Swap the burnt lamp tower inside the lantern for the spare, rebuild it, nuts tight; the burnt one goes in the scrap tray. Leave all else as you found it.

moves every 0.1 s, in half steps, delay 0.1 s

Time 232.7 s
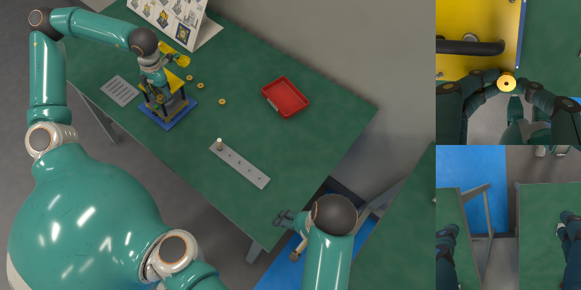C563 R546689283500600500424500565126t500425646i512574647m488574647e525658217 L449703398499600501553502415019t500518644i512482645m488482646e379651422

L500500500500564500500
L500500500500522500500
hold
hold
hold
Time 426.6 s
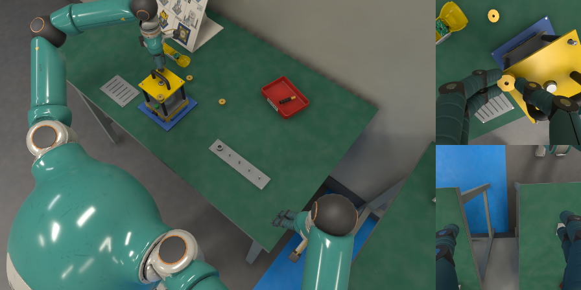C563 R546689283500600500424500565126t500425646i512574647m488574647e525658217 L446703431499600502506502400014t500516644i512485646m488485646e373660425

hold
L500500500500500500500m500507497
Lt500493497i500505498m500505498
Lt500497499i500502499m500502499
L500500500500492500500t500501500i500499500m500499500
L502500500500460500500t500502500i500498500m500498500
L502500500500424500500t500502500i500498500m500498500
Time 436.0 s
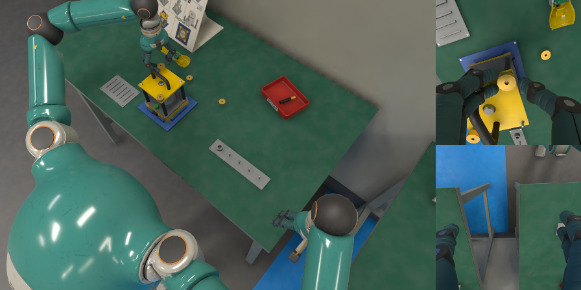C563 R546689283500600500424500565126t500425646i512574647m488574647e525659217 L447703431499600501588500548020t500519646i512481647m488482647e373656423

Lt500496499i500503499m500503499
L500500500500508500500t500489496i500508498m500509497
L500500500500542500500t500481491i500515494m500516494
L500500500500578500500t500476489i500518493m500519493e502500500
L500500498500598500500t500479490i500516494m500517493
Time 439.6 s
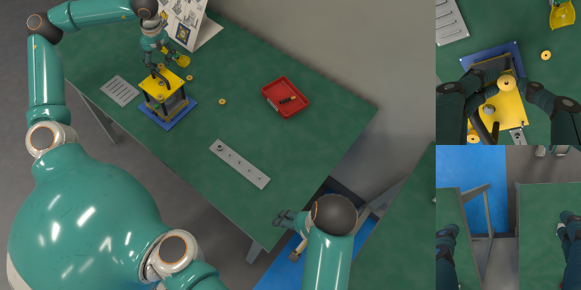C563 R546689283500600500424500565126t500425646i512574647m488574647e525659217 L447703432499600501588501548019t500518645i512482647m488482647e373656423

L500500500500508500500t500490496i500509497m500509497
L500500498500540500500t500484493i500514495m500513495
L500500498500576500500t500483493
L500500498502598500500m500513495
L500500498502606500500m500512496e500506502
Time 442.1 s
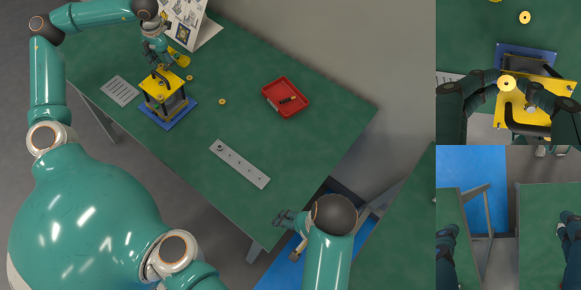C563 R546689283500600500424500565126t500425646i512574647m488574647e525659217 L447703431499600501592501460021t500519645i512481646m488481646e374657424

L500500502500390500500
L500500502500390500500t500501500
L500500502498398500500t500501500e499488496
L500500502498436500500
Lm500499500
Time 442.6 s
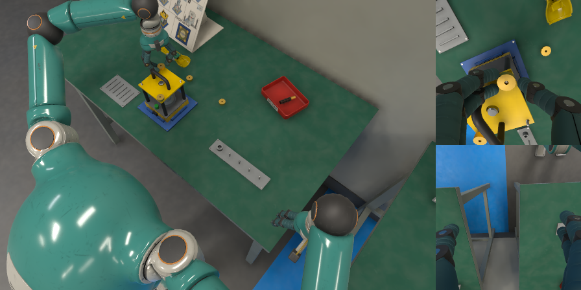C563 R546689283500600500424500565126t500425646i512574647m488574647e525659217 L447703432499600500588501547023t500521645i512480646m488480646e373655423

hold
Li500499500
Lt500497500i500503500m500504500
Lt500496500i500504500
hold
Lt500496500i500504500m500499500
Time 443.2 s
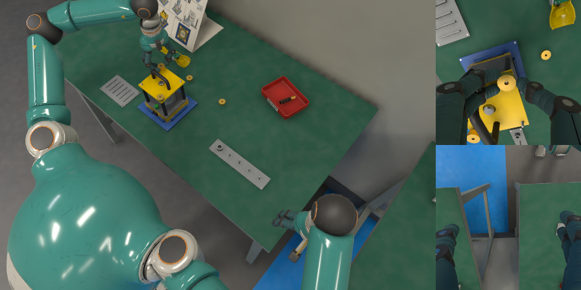C563 R546689283500600500424500565126t500425646i512574647m488574647e525659217 L446703432499600500588501548018t500518645i512483646m488482647e373655423

Lt500501500i500501500m500499500
L500500498500502500500t500491497i500507498m500508498
L500500498500508500500t500481491i500514494m500516494
L500500498500538500500t500483493i500513495m500514495
L500500498502568500500t500483492i500513495m500513495
L500500498502582500500t500482492i500513495m500513495
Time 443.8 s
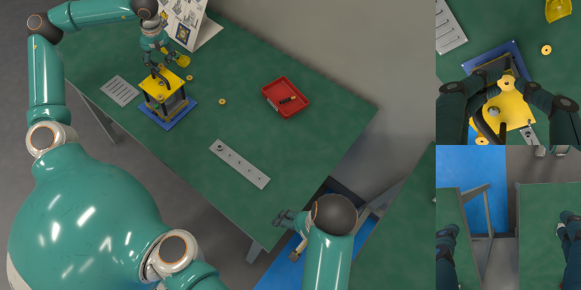C563 R546689283500600500424500565126t500425646i512574647m488574647e525659217 L447703431499600501598501522014t500516645i512485646m488484646e373656423

L500500498500582500500
L500498498500582500500
L498500498500580500500t500483492e498500500
L498500498500580500500
L498498500500578500500
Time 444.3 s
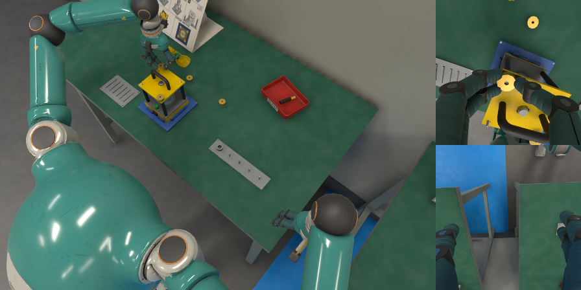C563 R546689283500600500424500565126t500425646i512574647m488574647e525659217 L447703431498600501581502442014t500516644i512485646m488484646e374658424

L498498500500576500500
L498500500500572498500
L498500500502568498500
L498498500502568500500t500481491i500514494m500515494e498500500
L498498500500568500500t500479489i500516493m500517493
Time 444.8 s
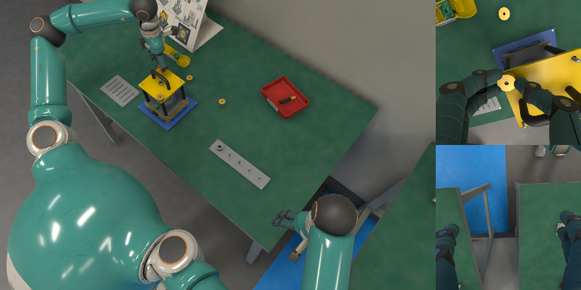C563 R546689283500600500424500565126t500425646i512574647m488574647e525659217 L446703431499600502528502404014t500516644i512485646m488484646e373659424

L498498500500562500500t500476488i500519492m500519492
L498500500500538500500t500475487m500520492
L500498500500514500500i500520491
hold
hold
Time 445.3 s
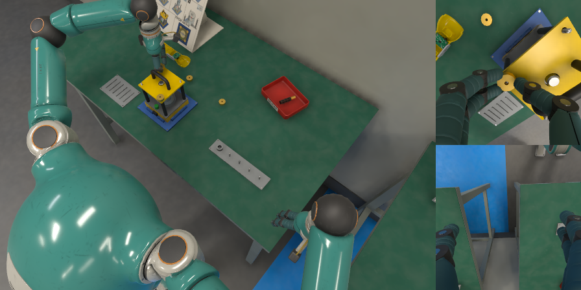C563 R546689283500600500424500565126t500425646i512574647m488574647e525659217 L446703431499600502505502400014t500516644i512485646m488484646e373660425

Lt500487494i500510496m500510496
Lt500499500i500500501m500501500
Lt500501500i500498500m500499500
L500500500500494500500t500502500i500497500m500497500
L500500500500460500500
L502500500500422500500e501488496
L502500500498402500500
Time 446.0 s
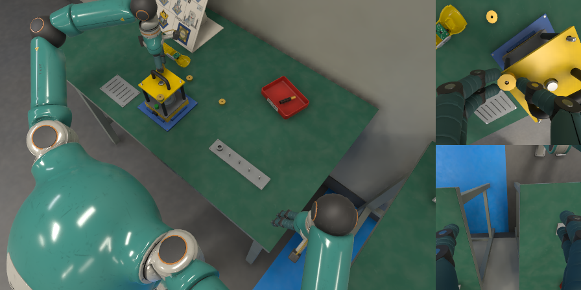C563 R546690283500600500424500565126t500425646i512574647m488574647e525659217 L446703431499600502544502410020t500518645i512482646m488481646e373659424

L502500502498396500500t500501500i500499500
L500502502500392500500
L502500502500390500500
L502500502498392500500t500501500i500499500e501488496
L500500502498392500500m500499500
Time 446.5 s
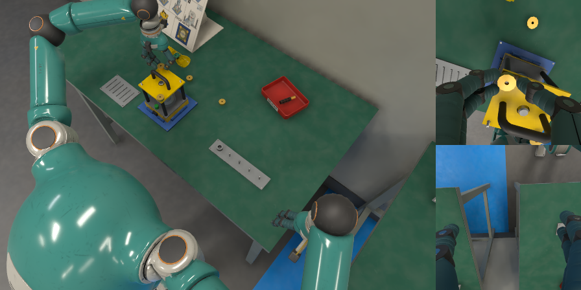C563 R546689283500600500424500565126t500425646i512574647m488574647e525659217 L447703431499600501600501490022t500520645i512481646m488481646e374657424

L500500502500390500500t500502500
L500500502500398500500i500499500
L500500500500436500500
L500500500500478500500t500501500
Lt500500501
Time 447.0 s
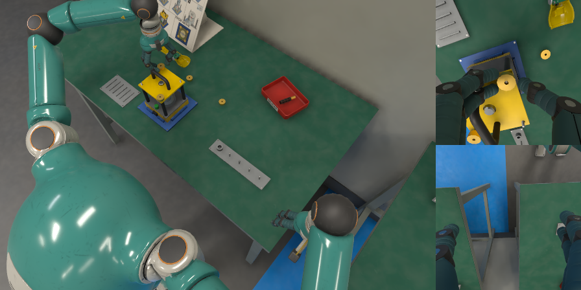C563 R546689283500600500424500565126t500425646i512574647m488574647e525659217 L447703431499600501588500548024t500521645i512480646m488480646e373656423

hold
Lt500497500i500503500m500503500
Lt500495500i500504500m500504500
Lt500495500
Lt500496500i500501500m500504500
Lt500501500i500499500m500504500
L500500500500502500500t500491497i500508498m500507498
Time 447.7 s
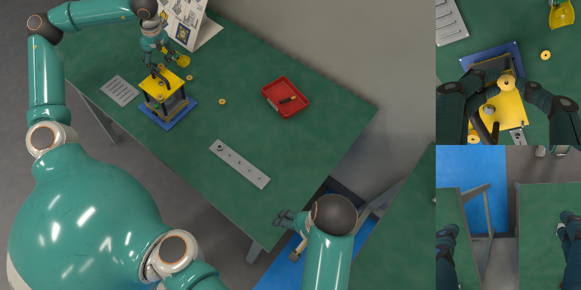C563 R546689283500600500424500565126t500425646i512574647m488574647e525659217 L447703431499600501588500548018t500517646i512482647m488483647e373656423

L500500500500506500500t500480491i500516494m500514494
L500500500500526500500t500478489i500517493m500515493
L500500498500548500500t500481491i500514494m500513494
L500500498500558500500i500514495m500514495e502500500
L498500500500562500500t500479490i500516494m500516494
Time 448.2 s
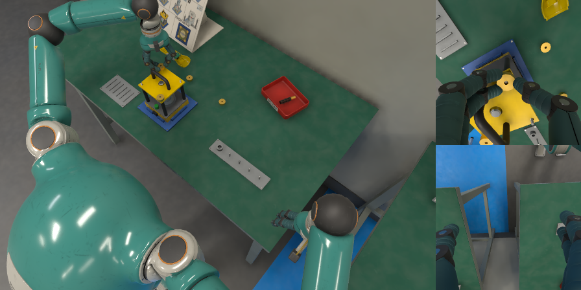C563 R546689283500600500424500565126t500425646i512574647m488574647e525659217 L447703431499600501598501519013t500515645i512484646m488486645e373657424

L498500500500562500500t500477488i500519492m500517493
L498500500500556500500t500474486i500522491m500519492
L500500502500536500500m500518492
hold
hold
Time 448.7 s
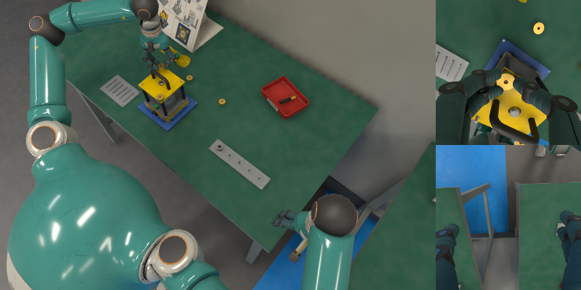C563 R546689283500600500424500565126t500425646i512574647m488574647e525659217 L447703431499600501598501481012t500514644i512484646m488486646e374658424

L500500500
L500500500500500500500
hold
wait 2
L500500502500500500500t500485493i500513495m500510496
Lt500499500i500501500m500501500
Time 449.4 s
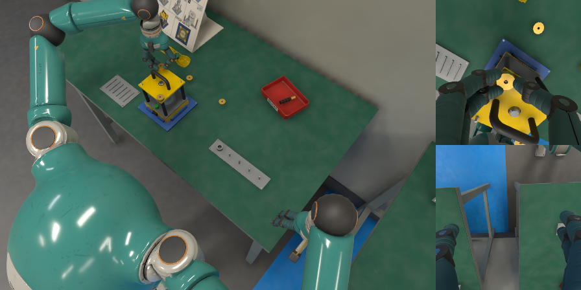C563 R546689283500600500424500565126t500425646i512574647m488574647e525659217 L447703431499600501598501481012t500514644i512484646m488486646e374658424

Lt500501500i500499500m500499500
L500496502t500502500i500498500m500498500
L500478502500502500500t500503500i500497500m500496500
L500458502t500505500i500495500m500494500
L506454503t500506500i500496500m500494500
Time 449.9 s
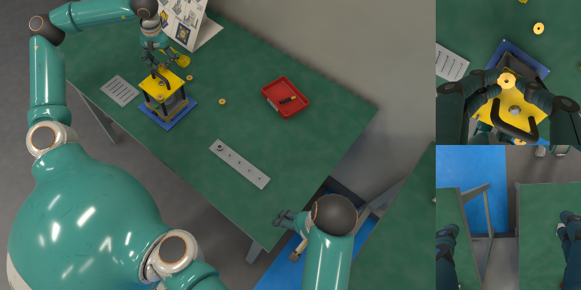C563 R546689283500600500424500565126t500425646i512574647m488574647e525659217 L447698431499600501598501481021t500519645i512480647m488482646e374656424

L513460508
L528484518500496500500
L542510528500492500500
L555536538500490500500m500499500
L562554544500490500500
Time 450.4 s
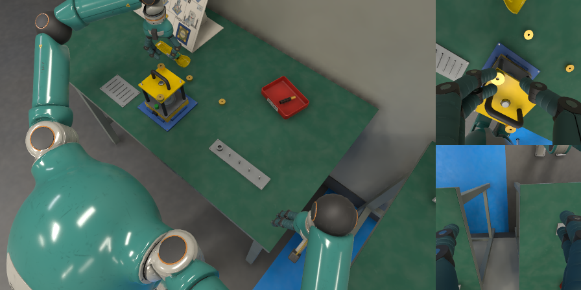C563 R546689283500600500424500565126t500425646i512574647m488574647e525659217 L456697437499600500599501486029t500524645i512477647m488478646e385656424

L557568541500490500500e554522504
L548576533502492500500
L531580523502494498500
L516586513
L507584507
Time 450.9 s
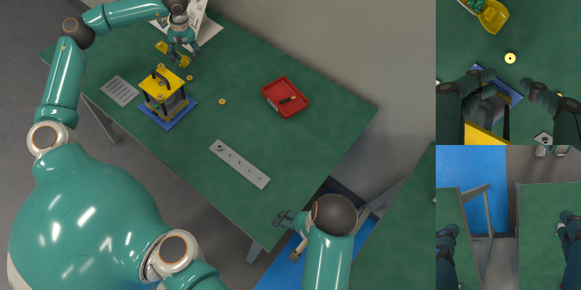C563 R546689283500600500424500565126t500425646i512574647m488574647e525659217 L466715445498600500600502492029t500524645i512477647m488477646e395665426

L502580502
L500562500
L500542500
L500520498
hold
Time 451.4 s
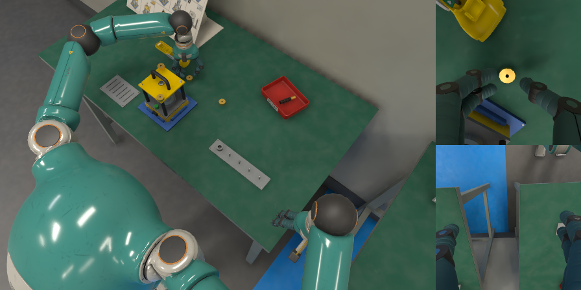C563 R546689283500600500424500565126t500425646i512574647m488574647e525659217 L467732445499600500600501492029t500524645i512477647m488477646e394671427

L500500500
hold
hold
L500504500
L502508500
L502512500
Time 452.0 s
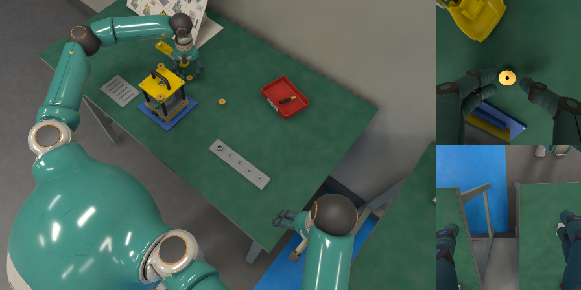C563 R546689283500600500424500565126t500425646i512574647m488574647e525659217 L467733445499600501600501492029t500524645i512477647m488477646e394671427

L500512500
L500512500
L500510500
L500512500
L500512500
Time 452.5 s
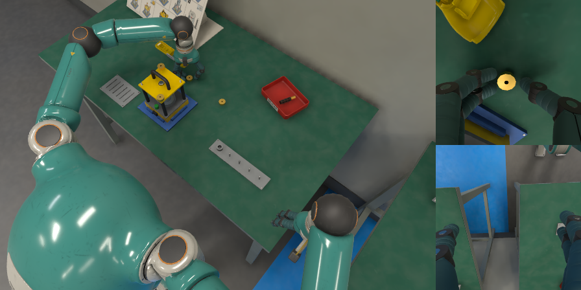C563 R546689283500600500424500565126t500425646i512574647m488574647e525659217 L467736445499600501600501492029t500524645i512477647m488477646e394673428

L500510500
L500500500
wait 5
Lt500498500i500503500m500502500
Lt500490500i500510500m500510500
Lt500498500i500502500m500502500
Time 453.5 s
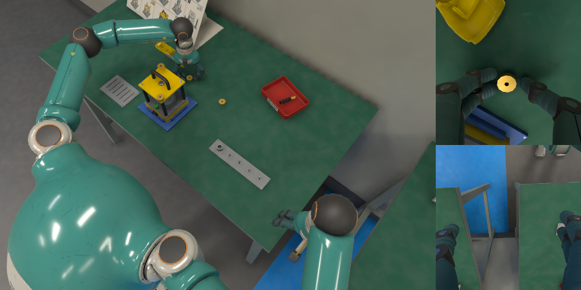C563 R546689283500600500424500565126t500425646i512574647m488574647e525659217 L467737445499600501600501492020t500519645i512481647m488482646e394673428

Lt500492497i500506498m500506498
Lt500488496i500510497m500509497
Lt500492497i500507498m500506498
L500498500t500496499i500504499m500505499
L500490500t500495499i500505499m500505499
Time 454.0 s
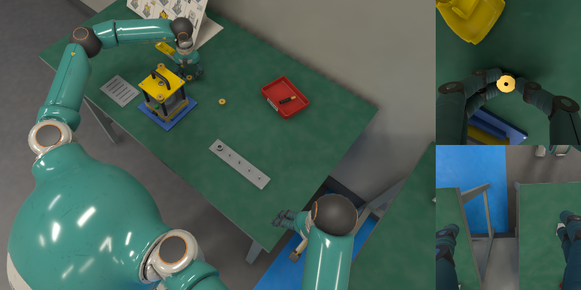C563 R546689283500600500424500565126t500425646i512574647m488574647e525659217 L467737445499600501600501492015t500516644i512484646m488483646e394673428

L500476500t500493497i500506498m500506498
L500448500t500492497
L500424498t500491497i500507498m500507498
L497412495m500508498
L493412495
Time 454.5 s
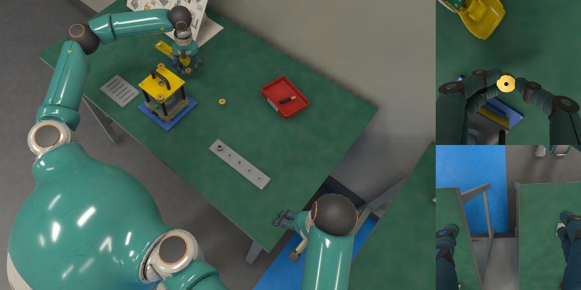C563 R546689283500600500424500565126t500425646i512574647m488574647e525659217 L466719445499600501600501492014t500516644i512484646m488484646e394667427

L486408488t500491496i500508497
L475410480t500490496m500509497
L464414468t500489496i500509497
L454422459500496502500e459460490
L443432451500494502500t500489496m500510497
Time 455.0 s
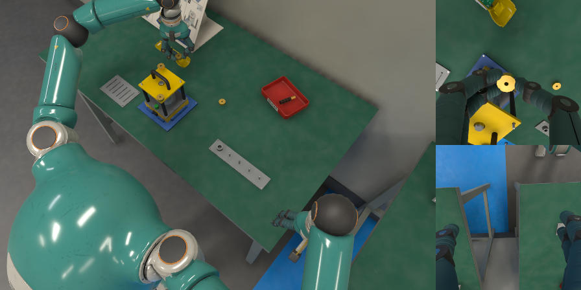C563 R546689283500600500424500565126t500425646i512574647m488574647e525659217 L457696437499600501600501494014t500515644i512485646m488484646e388657424

L434440444500492500500t500488495i500510496
L428450439498492500500t500487495m500511496
L424456436498494502500
L428466437500494502500
L434478442500492502500
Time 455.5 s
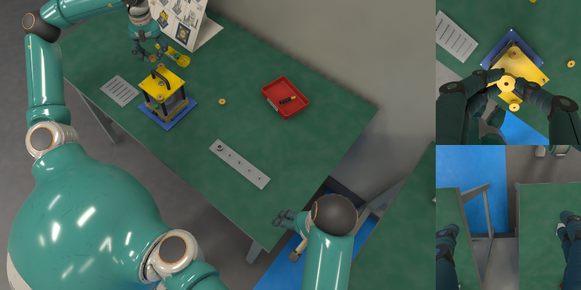C563 R546689283500600500424500565126t500425646i512574647m488574647e525659217 L440684421500600502600500500013t500515645i512485646m488484646e370652421

L448504456498494502500
L466530471
L482540483e472508496
L493538493e482506497
L498524500
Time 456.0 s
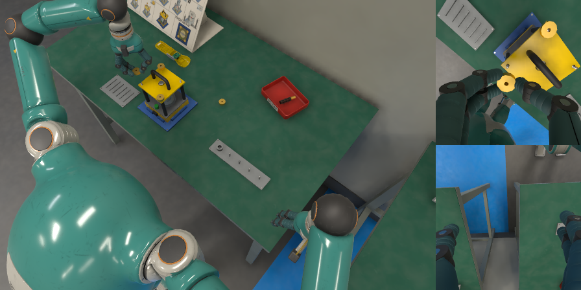C563 R546689283500600500424500565126t500425646i512574647m488574647e525659217 L431690414499600501600501503013t500515645i512485646m488484646e360654419

hold
hold
hold
L502516500
L502534500
L502540500
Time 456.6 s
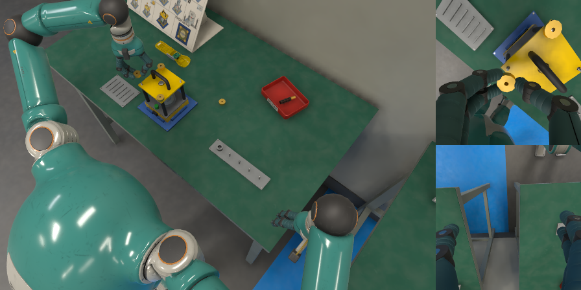C563 R546689283500600500424500565126t500425646i512574647m488574647e525659217 L431695414499600500600501503013t500515645i512485646m488484646e360655420

L502534500
L500520500
L500506500
hold
hold
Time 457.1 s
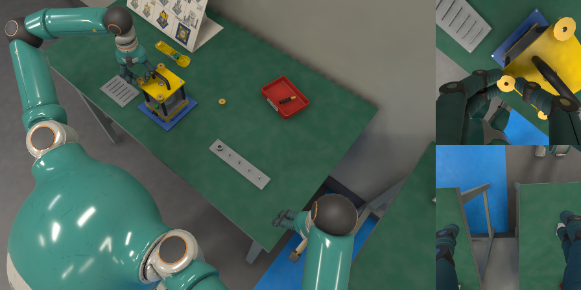C563 R546689283500600500424500565126t500425646i512574647m488574647e525659217 L432700414499600501600501503013t500515645i512485646m488484646e359657420

L500502500
L500506500
L500508500
L500508500
L500510500
L500510500
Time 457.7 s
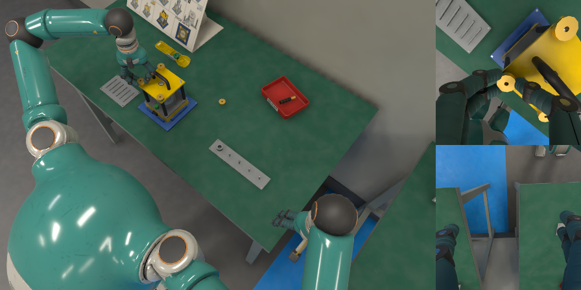C563 R546689283500600500424500565126t500425646i512574647m488574647e525659217 L432702414499600500600501503013t500515645i512485646m488484646e359657420

L500506500
hold
hold
L500502500500538500500
L500502500500576500500
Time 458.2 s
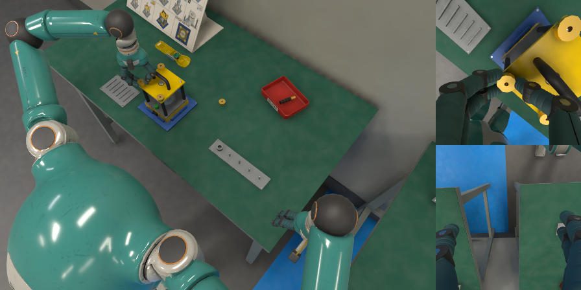C563 R546689283500600500424500565126t500425646i512574647m488574647e525659217 L432703414499600501600501492013t500515645i512485646m488485646e359658420

L500502498500598500500e500500500
L500502500500608500500
L498502500500612500500
L498502500500610500500
L498502500500610500500e498502500
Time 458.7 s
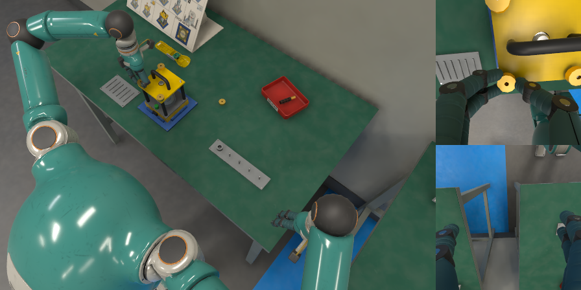C563 R546689283500600500424500565126t500425646i512574647m488574647e525659217 L431703414499600501548502412013t500516645i512485645m488485646e359659421

L498500500500610500500
L498500502500610500500
L498502502500602500500
L500502502500564500500i500509497
hold
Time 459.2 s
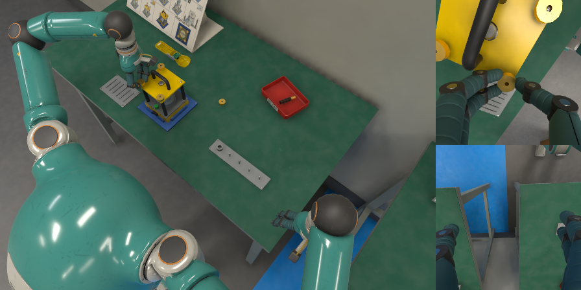C563 R546689283500600500424500565126t500425646i512574647m488574647e525659217 L431703413499600502460501408013t500516645i512485645m488485646e359660421

L500500502500504500500
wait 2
Lt500490496i500507498m500507497
L500502502500498500500t500496498i500502499m500503499
Lt500501500i500499500m500499500
L500500500500492500500t500502500i500498500m500498500
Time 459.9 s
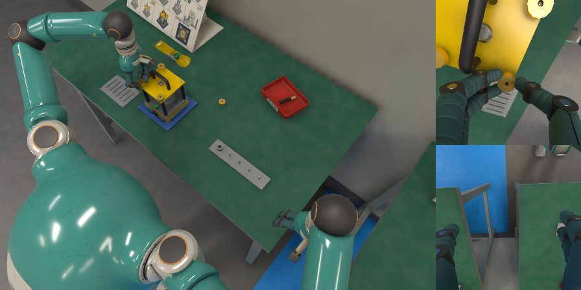C563 R546689283500600500424500565126t500425646i512574647m488574647e525659217 L431703414499600502460501408015t500517645i512485646m488485646e359661421

L502500500500458500500t500503500i500497500m500497500e498492498
L502502500500422500500t500502500
L502500500500402500500i500498500
L502500500500394500500
L502500500500390500500e498492498
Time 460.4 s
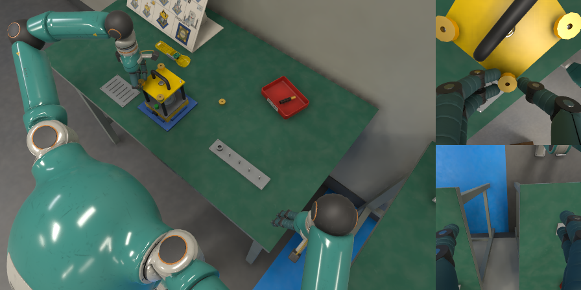C563 R546689283500600500424500565126t500425646i512574647m488574647e525659217 L431703414499600501519502402021t500520645i512482646m488482646e359659421

L502500500500390500500m500499500
L502500500500390500500t500501500i500499500
L502500502500390500500
L502500502500390500500i500499501m500499501e495490495
L500500502500398500500
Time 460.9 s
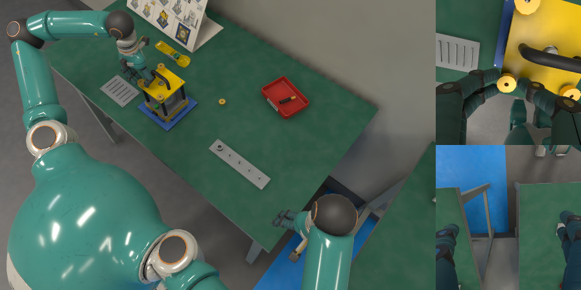C563 R546690283500600500424500565126t500425646i512574647m488574647e525659217 L432703414499600501597502477023t500521645i512481646m488480646e359657420

L500498500500438500500
L500500500500476500500t500501500
hold
hold
Lt500496500i500504500m500504500
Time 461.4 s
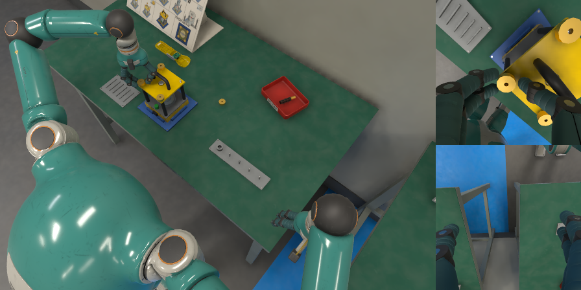C563 R546689283500600500424500565126t500425646i512574647m488574647e525659217 L432703414499600501600501505023t500521645i512481647m488480647e359657420

L500500500500502500500t500497499i500503499m500504499
Lt500487495i500511496m500511496
L500500498500508500500t500498499i500503499m500503499
L500500498500540500500t500489496i500509497m500510496
L500500498500578500500t500480491i500516494m500517493
L500500498500598500500t500473486i500522490m500523490
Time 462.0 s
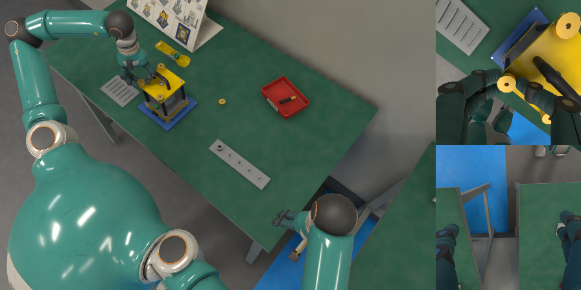C563 R546689283500600500424500565126t500425646i512574647m488574647e525659217 L432703414499600501597502474015t500517644i512484646m488484646e359658420

L498500498500606500500t500475487i500521491m500521491
L498498498500610500500t500477489i500519492m500520492e498500500
L498498498500610500500t500478489i500517493m500519492
L496498497500610500500t500479490i500515494m500518493
L496500499500610500500t500481491
